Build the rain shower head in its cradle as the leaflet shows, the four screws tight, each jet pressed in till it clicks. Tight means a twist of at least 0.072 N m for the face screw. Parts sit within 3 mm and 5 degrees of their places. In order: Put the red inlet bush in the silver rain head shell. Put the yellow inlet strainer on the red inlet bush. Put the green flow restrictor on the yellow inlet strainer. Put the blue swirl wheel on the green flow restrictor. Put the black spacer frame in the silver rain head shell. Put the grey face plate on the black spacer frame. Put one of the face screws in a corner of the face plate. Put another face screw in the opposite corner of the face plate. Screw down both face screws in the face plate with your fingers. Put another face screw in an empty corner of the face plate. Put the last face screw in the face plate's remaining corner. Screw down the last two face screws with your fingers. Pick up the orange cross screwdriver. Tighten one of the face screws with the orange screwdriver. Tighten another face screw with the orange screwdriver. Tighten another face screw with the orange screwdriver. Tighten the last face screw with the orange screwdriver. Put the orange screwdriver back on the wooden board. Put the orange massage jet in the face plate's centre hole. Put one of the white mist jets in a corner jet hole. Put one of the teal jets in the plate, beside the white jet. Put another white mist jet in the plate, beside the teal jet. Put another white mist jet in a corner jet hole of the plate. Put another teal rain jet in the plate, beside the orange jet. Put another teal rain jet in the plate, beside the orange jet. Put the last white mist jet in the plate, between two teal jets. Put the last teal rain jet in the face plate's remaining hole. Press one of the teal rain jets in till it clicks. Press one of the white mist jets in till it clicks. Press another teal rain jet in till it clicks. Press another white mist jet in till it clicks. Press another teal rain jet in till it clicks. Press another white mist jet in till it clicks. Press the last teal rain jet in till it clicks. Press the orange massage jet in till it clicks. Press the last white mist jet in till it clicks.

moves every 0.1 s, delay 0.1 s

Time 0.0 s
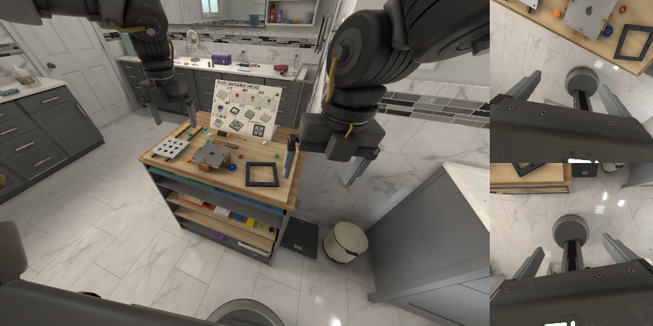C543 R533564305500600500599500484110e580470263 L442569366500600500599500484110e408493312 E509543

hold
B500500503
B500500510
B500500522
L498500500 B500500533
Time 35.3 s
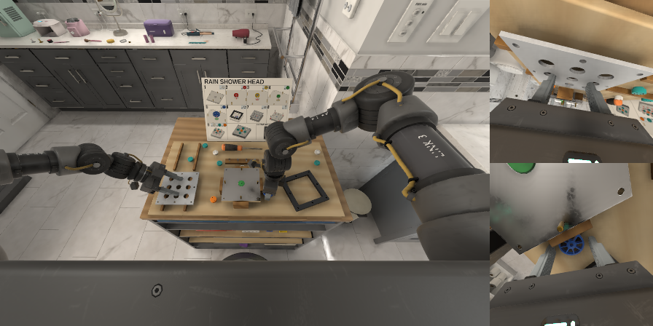C554 R521658325500600500527500596063e572555330 L429654329571570499501500600058e352563288 E500554

hold
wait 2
R500500500500500500480
hold
hold
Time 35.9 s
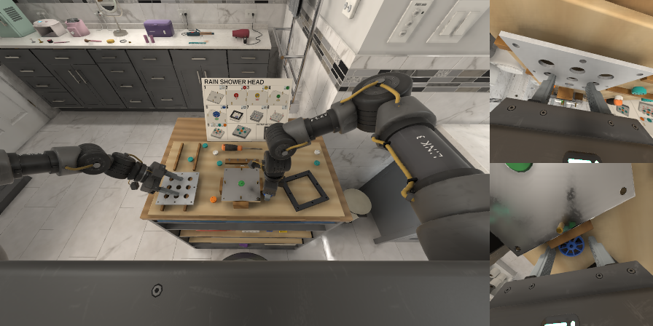C554 R522659325500600500527500596063e572556330 L429654329571570499501500600058e352563288 E500554

hold
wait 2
R500499500500500500495
hold
hold
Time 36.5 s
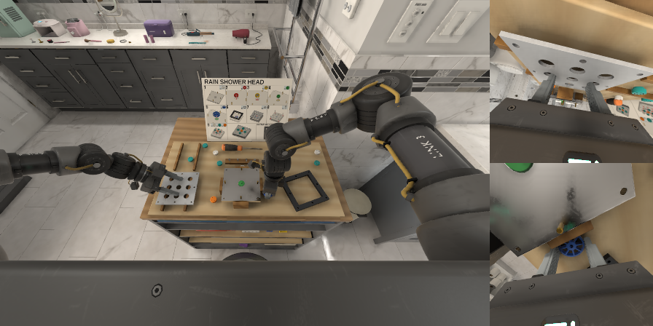C554 R522659325500600500527500596047e572556330 L429654329571570499501500600058e352563288 E500554

R500500500
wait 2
R500495500
R500489500
R500477500
R500467500
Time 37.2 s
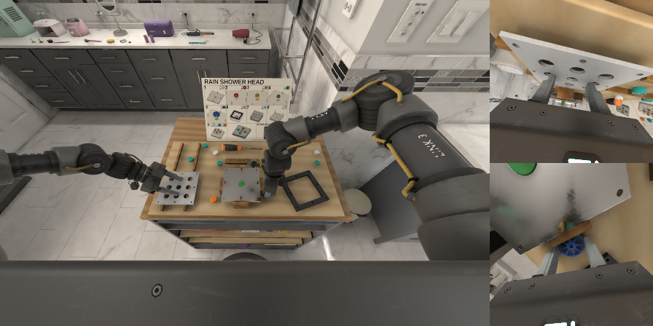C554 R521656326500600500527500596047e572554331 L429654329571570499501500600058e352563288 E500554

R494458501
R486457502
R468469504e474476501
R453485506e456487501
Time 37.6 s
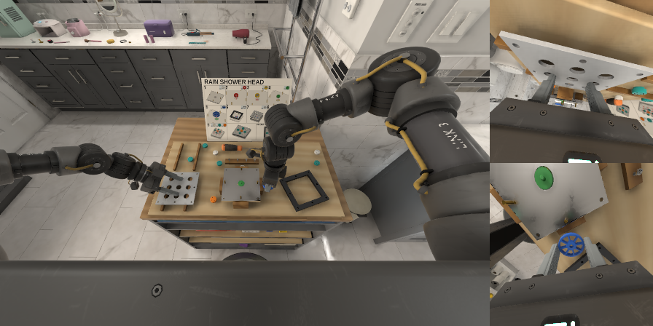C554 R519641326500600500527500596047e572543330 L429654329571570499501500600058e352563288 E500554

R444497507
R446502507500500501500
R462511505
R482518503
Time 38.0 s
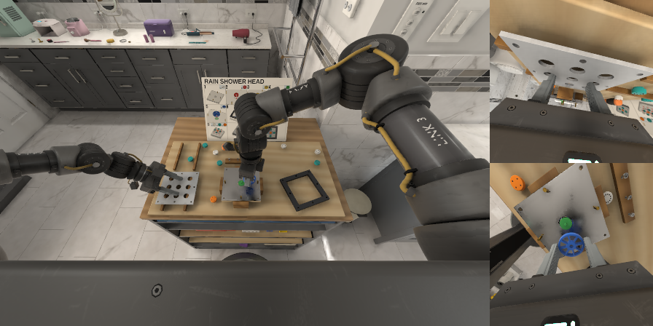C554 R498637329500600499527500596047e553540330 L429653329571570499501500600058e353562288 E500554

R494515501
hold
hold
hold
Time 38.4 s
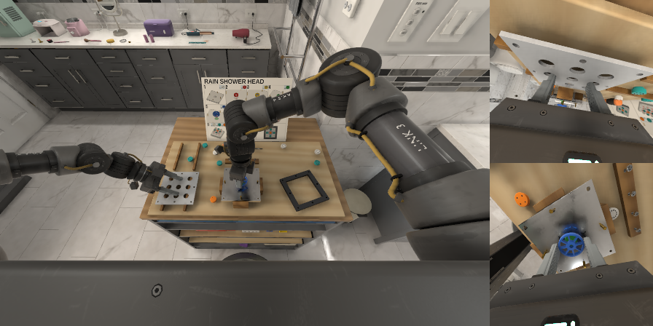C554 R493642329500600500527500596047e547545330 L429653329571570499501500600058e352562288 E500554

R500502500
R501503500
R501503500
R500502500
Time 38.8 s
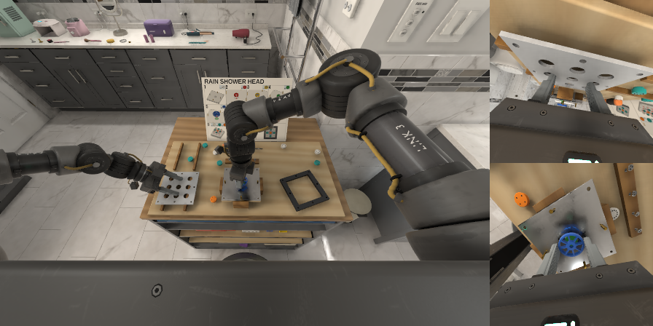C554 R493643329500600500527500596047e548545330 L429653329571570499501500600058e352562288 E500554

R500504500
R500505500
hold
hold
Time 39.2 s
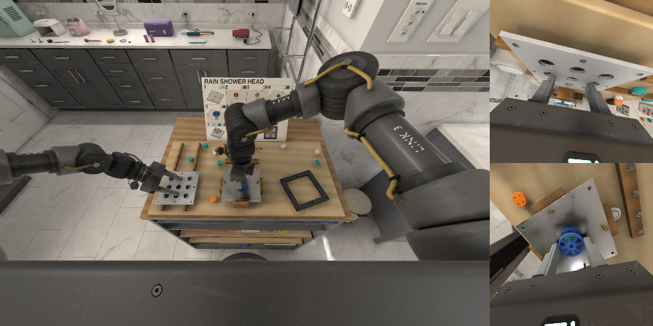C554 R493644329500600500527500596047e547547330 L429653329571570499501500600058e352562288 E500554

hold
R500502499
R500504500
hold
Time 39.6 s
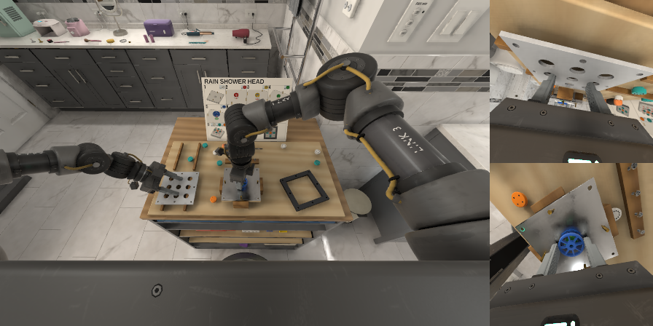C554 R493645329500600500527500596047e547547330 L429653329571570499501500600058e352562288 E500554

R501501500
hold
hold
hold
R500500500500500499510
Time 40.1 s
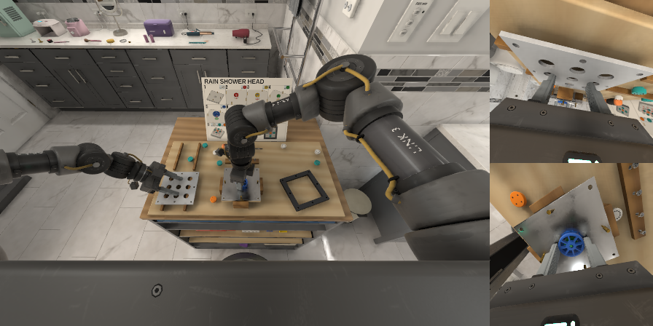C554 R493645329499600500527500596047e547548330 L429653329571570499501500600058e352562288 E500554

hold
hold
hold
hold
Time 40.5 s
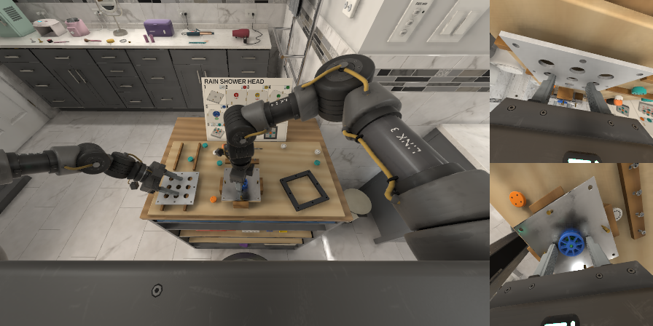C554 R493645329500600500527500596057e547547330 L429653329571570499501500600058e352562288 E500554

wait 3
R503487499500499500481
R509476498500498500500
R524477494500494501500e527478502
R540488490500490501500e539484502
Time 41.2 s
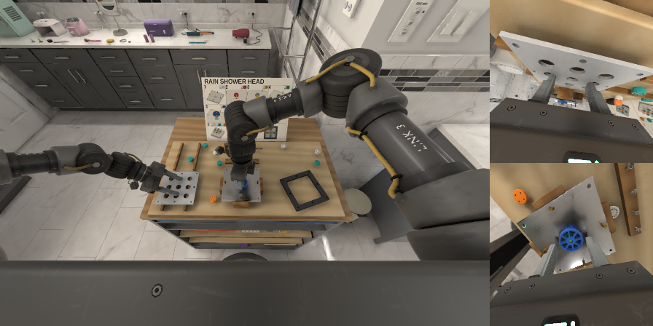C554 R495641329500600500525500597047e549544330 L429653329571570499501500600058e352562288 E500554

R552496488500488500500e547490501
R555502487500487500500e549496499
R554505487500487500500
R552509487500487500500
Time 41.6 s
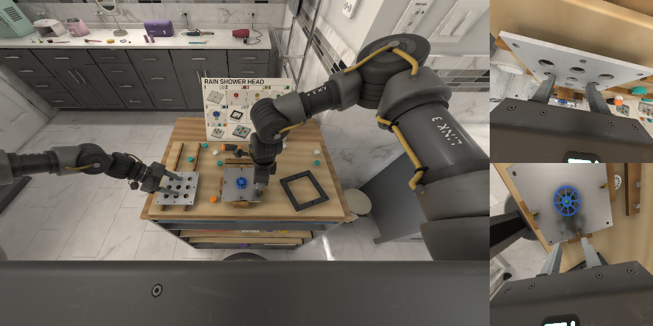C554 R513638324500600500510500600038e566540330 L429654329571570499501500600058e352562288 E500554

R552512486499487499500
R553514487499487499500
R552514487500487500500e548507487
R552514487500487500500
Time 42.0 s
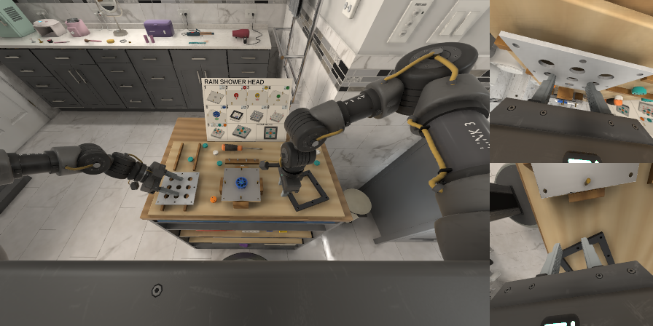C554 R535643319500600500491500600038e587543327 L429654329571570499501500600058e352563288 E500554

R552514487500487500500
R549513488500488500500
R541511489500490500500
R530508492500493499500
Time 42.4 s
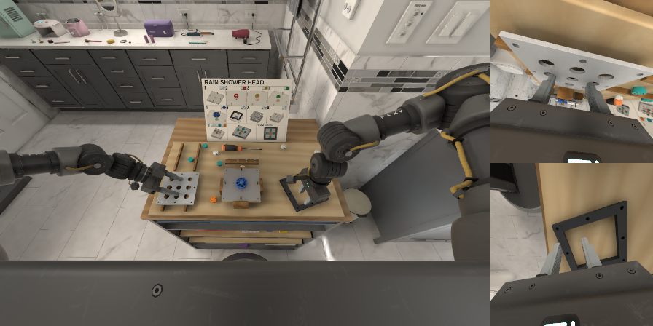C554 R556649314499600500473500596038e608547319 L429654329571570499501500600058e352563288 E500554

R516504496500496499500e516508490
Re506504496
hold
hold
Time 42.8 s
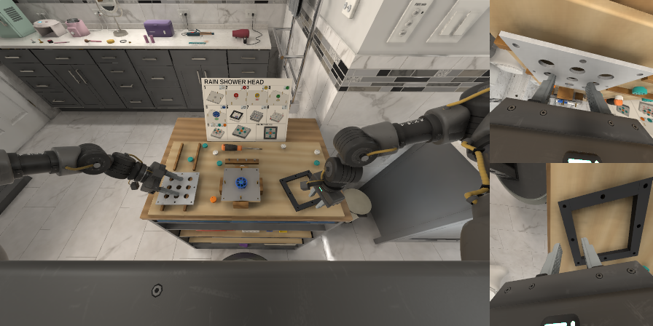C554 R564651312500600500466500594038e616549314 L429654329571570499501500600058e352563288 E500554

hold
R501510501
R501519502
R500521502
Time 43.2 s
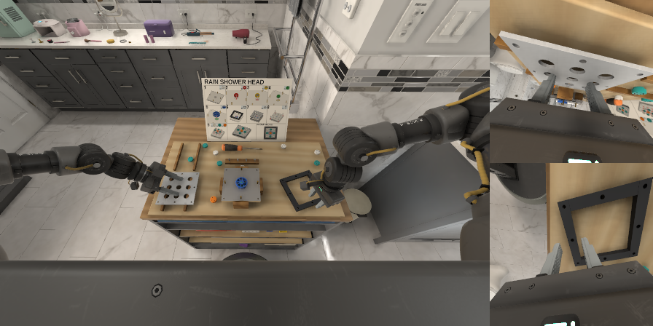C554 R564652312500600500466500594038e616550314 L429654329571570499501500600058e352563288 E500554

R500516501
R500509500
hold
hold
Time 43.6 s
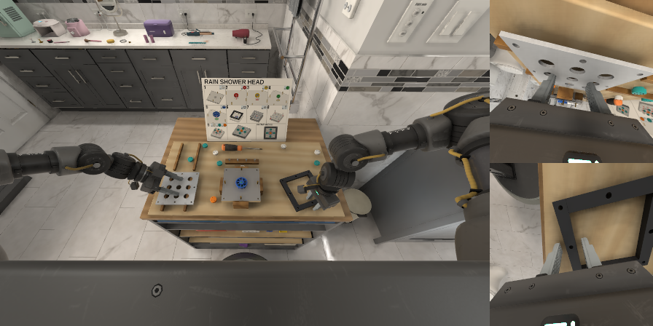C554 R564659312500600500466500594038e615556314 L429654329571570499501500600058e352563288 E500554

hold
R500500500500500500462
hold
hold
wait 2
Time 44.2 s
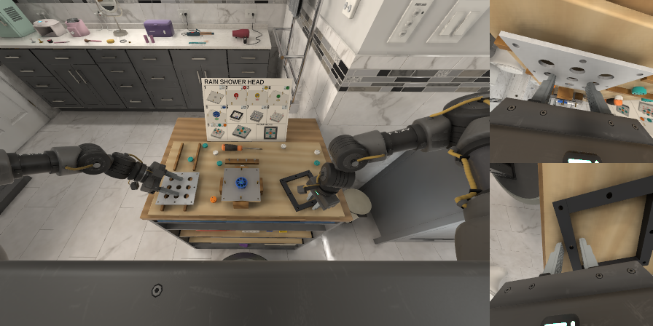C554 R564659312500600500466500594024e615556314 L429654329571570499501500600058e352563288 E500554

hold
hold
hold
R494486501500501500500
R487473501500502500500
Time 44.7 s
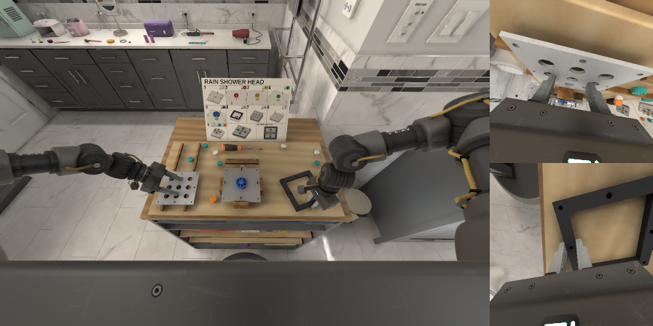C554 R564659312500600500467500594019e615556314 L429654329571570499501500600058e352563288 E500554

R472466503500504500500
R459466504500506500500e461471522
R450468505500508500500
R448471505500508500500
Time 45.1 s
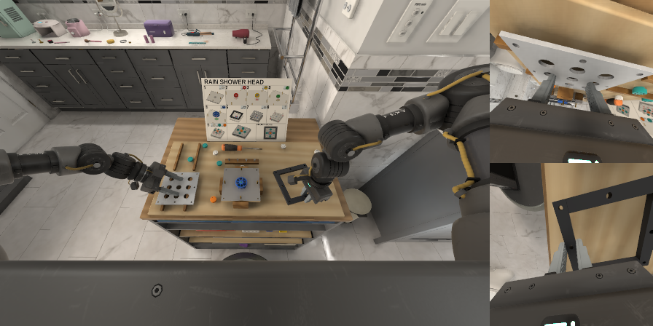C554 R551645314500600500473500596019e606547320 L429654329571571499501500600058e352563288 E500554

R446479505500508500500
R445487505500509500500
R443494505500509501500e443496512
R442498506501509501500e444498509
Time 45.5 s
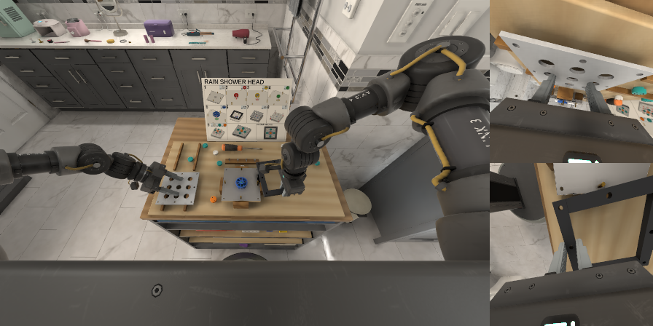C554 R529637316501600499486501599019e583540328 L429654329571570499501500600058e352563288 E500554

R441499506501509501500e445501506
R444501505500509500500e448505503
R457505504500507500500e458507500
R472508503501504501500
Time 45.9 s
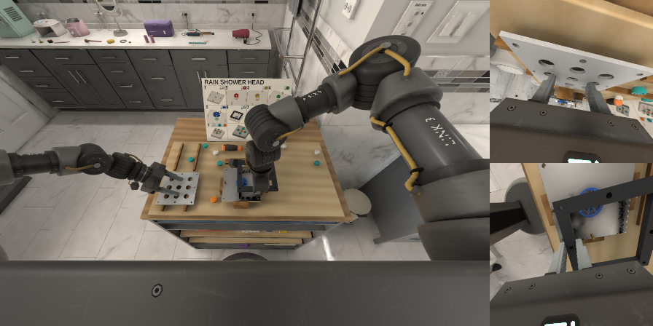C554 R506638318500600499498501600019e561540331 L429654329571570499501500600058e353563288 E500554

R486506502501502501500
hold
hold
hold
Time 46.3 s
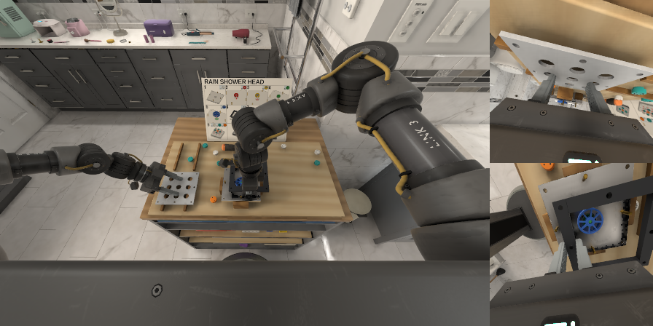C554 R500640318500600499501501600019e553542330 L429654329571570499501500600058e352562288 E500554

hold
R492500493
R484500487
R481501485
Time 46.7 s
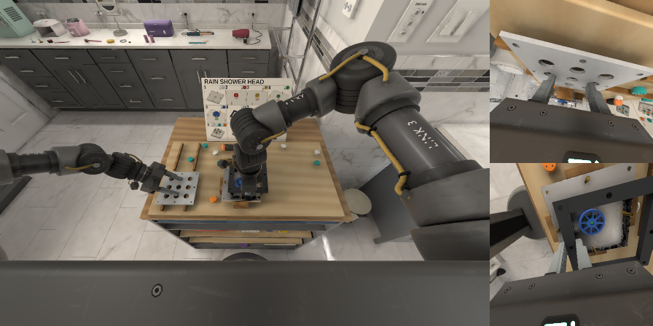C554 R498640317500600499501501600019e552542330 L429654329571570499501500600058e352563288 E500554

R484502489501499499500
R491503493
R497503498500500500500
R501502500
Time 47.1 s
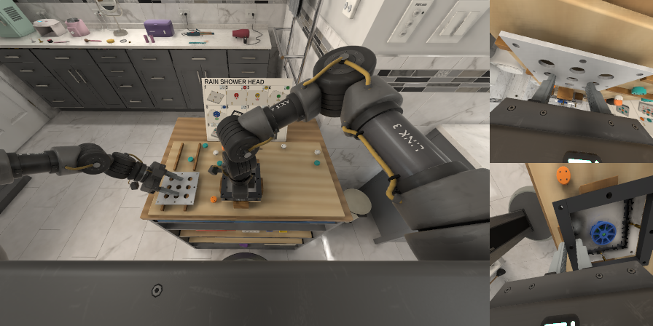C554 R493641313501600500500500600019e544544329 L429654329571570499501500600058e353562288 E500554

R501502500
R501502500
R500503500
R500502500
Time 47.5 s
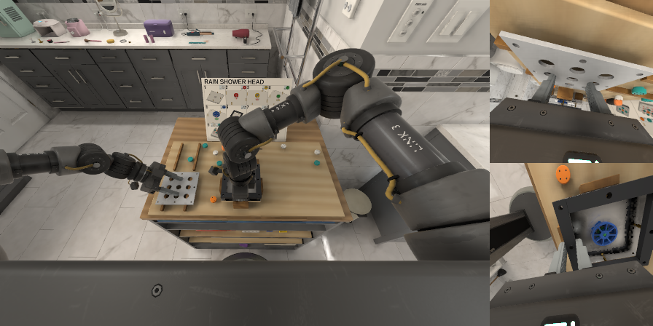C554 R493642313500600500501500600019e544545329 L429654329571570499501500600058e352563288 E500554

R500502500
hold
hold
hold
R501504500
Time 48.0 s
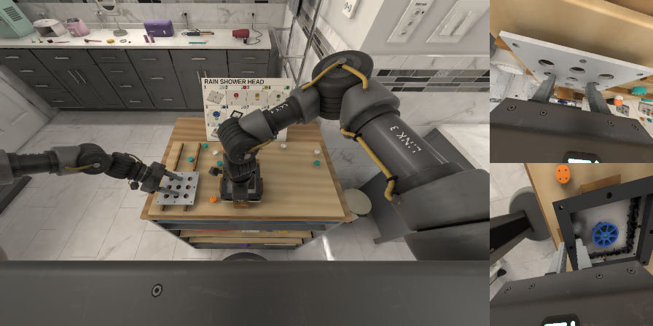C554 R493643313500600500501500600019e544546330 L429654329571570499501500600058e352562288 E500554

R501507500
R501509500
R501509500
hold
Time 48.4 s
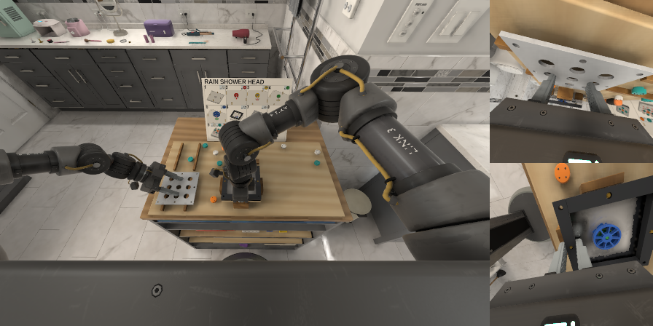C554 R493646313500600500501500600019e544548330 L429654329571570499501500600058e352562288 E500554

hold
hold
R501500500500500500513
hold
hold
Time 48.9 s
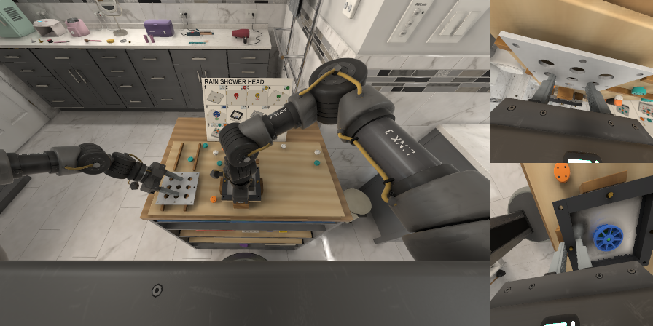C554 R493647313500600500501500600019e544549330 L429654329571570499501500600058e352562288 E500554

hold
hold
hold
R499486499500500500490
R500474500500499500500 L501498500
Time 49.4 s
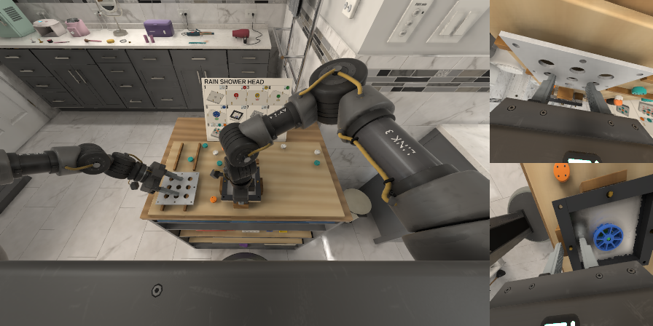C554 R493647313500600500501500600032e544549330 L429654329571570499501500600059e352563288 E500554

R502475505500494500500 L505488500
R504485511500487500500e505483499 L512477500
R506493517500479500500e505486499 L526472500
R508498523500472500500 L539474501
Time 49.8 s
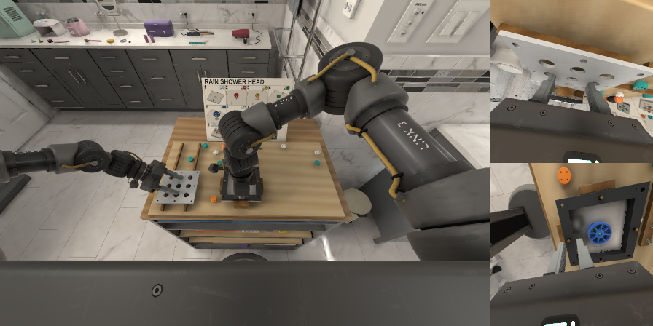C554 R494638315500600500492500600022e546541330 L431649329571571500500500600058e352561287 E500554

R508500528500467500500 L547476501500501500500
R510501529500465500500 L548478502
R509500530500464500500 L549481501e521495527
R509500530500463500500 L550485501e525497529
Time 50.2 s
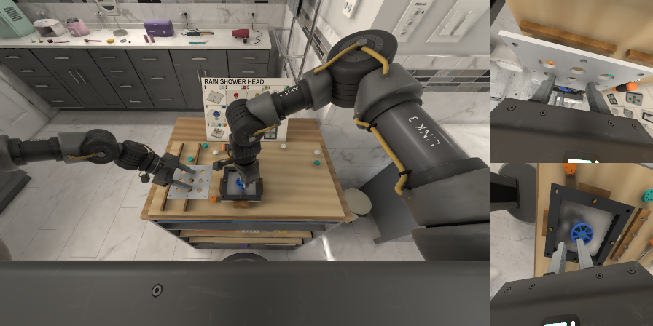C554 R497638326500600500450500587022e549538330 L448640329571571499501500600058e357558294 E500554

R509499530500462500500 L551491500e529500531
R509500529501463501500 L549497500500501500500
R509500530501463501500 L538504500
R509499531500463500500e498490498 L524508501
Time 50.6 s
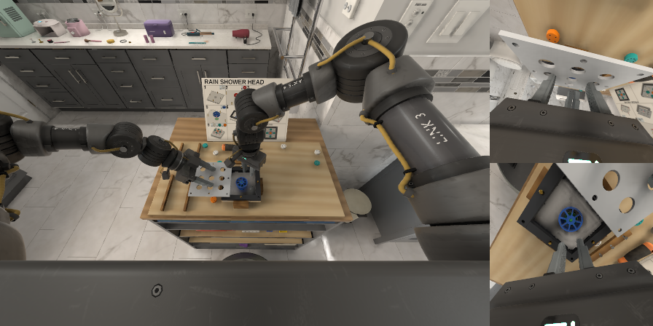C554 R501638338500600500413500550022e552535330 L469636329571571499502500600058e368558307 E500554

R509501530500463500500e495491498 L510507500
R508503529501463500500e497500500
R508508529501463500500e500511502
R509514529500464500500e499520503
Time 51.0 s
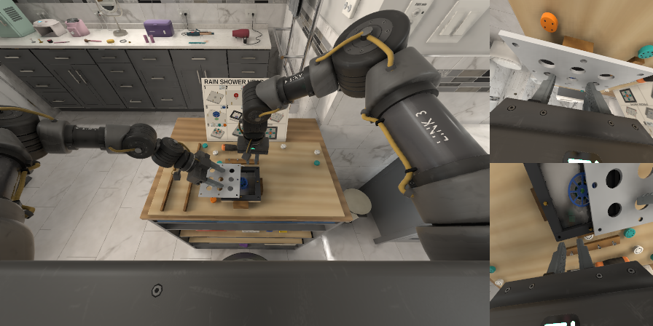C554 R504638350500600500400500500022e551533329 L475638329571571498502500600058e373561311 E500554

R509518525500469500500e501527504
R507519521500474500500e500523503
R504515514501481500500e497520501
R502510509501487500500e500515501
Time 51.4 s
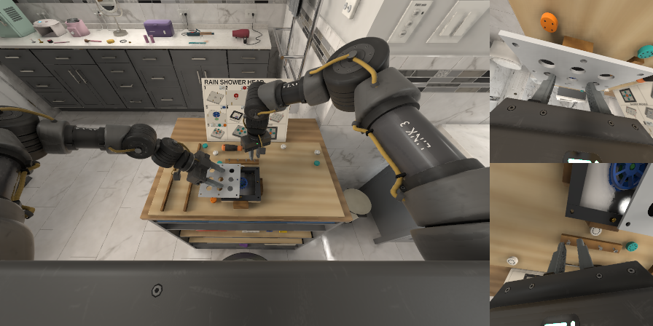C554 R507645361500600499410500457022e550542330 L475638329571571498502500600058e373561311 E500554

R501504504e502508501
R501501502500498500500
L501500500
hold
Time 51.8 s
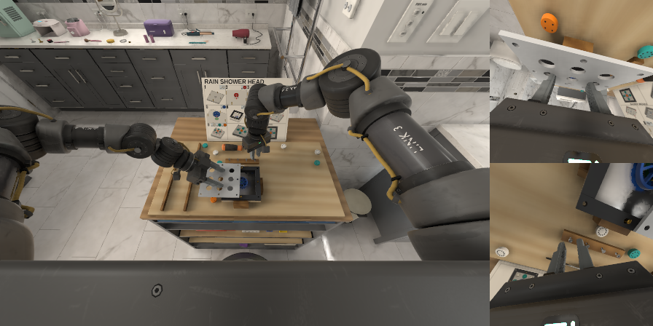C554 R508647364500600500416500446022e550546330 L475638329571571498502500600058e373561311 E500554

hold
R500507501 L513500500
R500515502 L527499499500499500500
R501518501 L540499499
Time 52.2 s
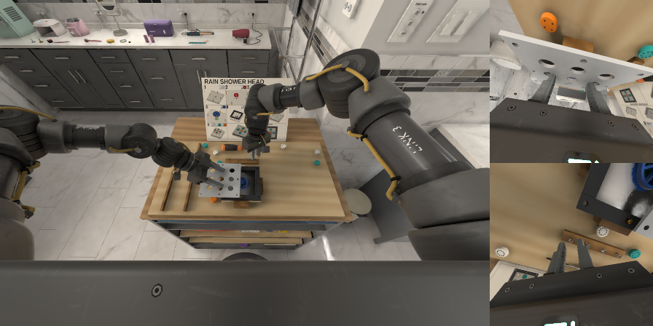C554 R508648364500600500416500446022e550546331 L477638330571571498502500600058e375561312 E500554

R501513501 L543500500
R501507500 L536502500501499500500
R500502500 L524504499
L511503499
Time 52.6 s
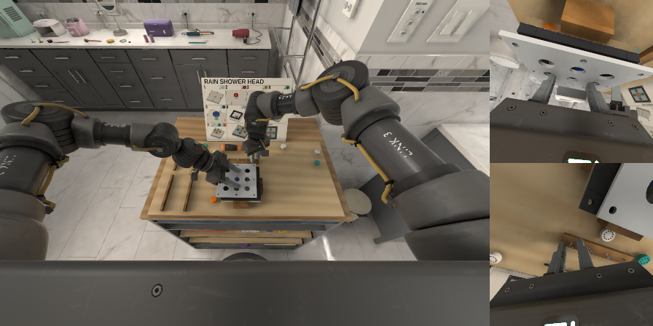C554 R508654364500600500416500446022e548551330 L492639329570571499501500600058e386564319 E500554

L503502500
L500502500
L500503500
L500503500
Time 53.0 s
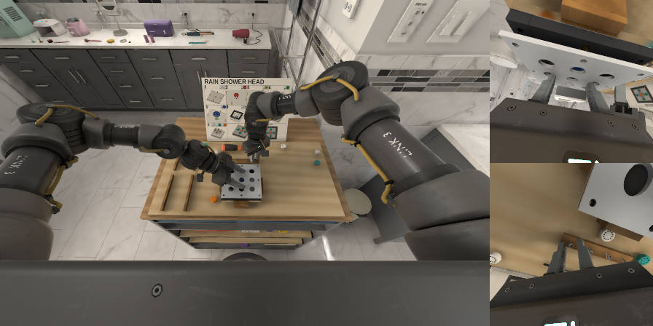C554 R508654364500600500416500446022e549551330 L495640329571571500500499600058e390566320 E500554

L500502499
L500502499
L500503499
L500503500
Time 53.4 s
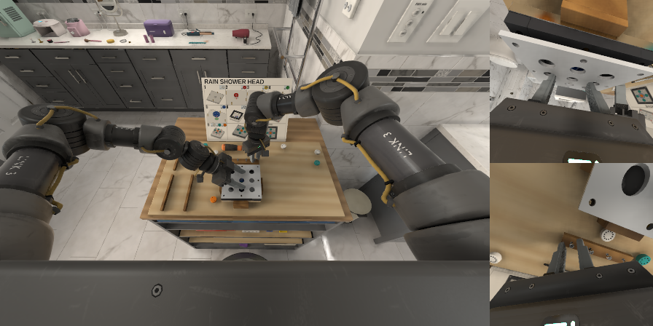C554 R508654364500600500416500446022e548551330 L495641329571571500500500600058e389566320 E500554

hold
hold
R500500500500500500478 L500502501
L499501502
L499501501
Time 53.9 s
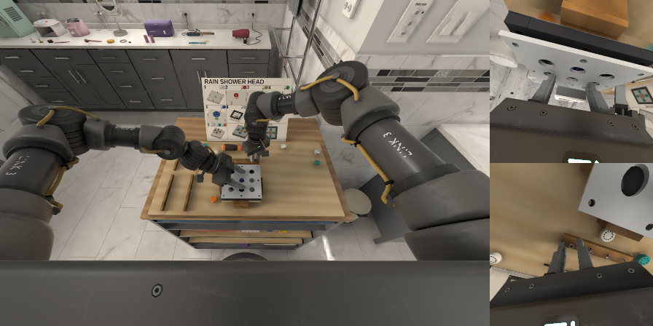C554 R508654364500600500416500446013e548551331 L495641330571570500500500600058e389567320 E500554

L498501500
L499501499
L499500498
L501499498e503496502
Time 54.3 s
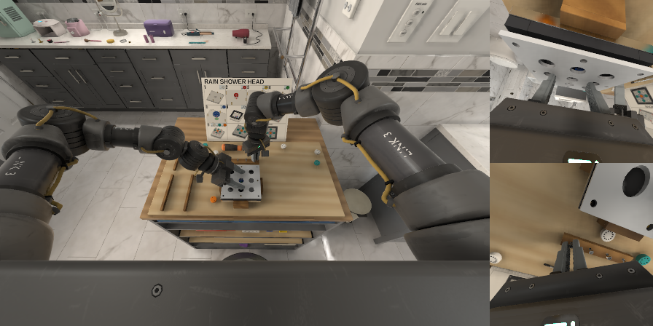C554 R508654364500600500416500446008e548551330 L495641329571571500500500600058e389567320 E500554

L502499499
L503500499
L503500500
hold
